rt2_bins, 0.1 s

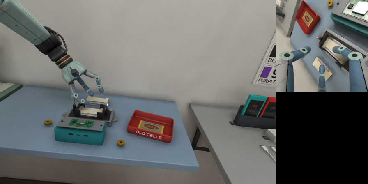R 563 -211 943, -2 -64 -77, 2 77 -64, 68, tips 0 -43 147, 36 21 147, -36 21 147. Camera -53 -348 1275, 90 -7 -44, -2 -99 12

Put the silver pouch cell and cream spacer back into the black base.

0 147 127 126 126 127 129 126 128 128 128 128 128 128 128 128 128
